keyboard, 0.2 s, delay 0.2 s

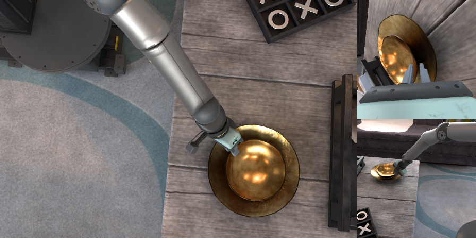R 158 1026 74, 42 82 -39, -63 57 53, 17. Camera 1082, 0 99 16, 100 0 0

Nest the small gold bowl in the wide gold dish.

> a17 r40 w16 z54
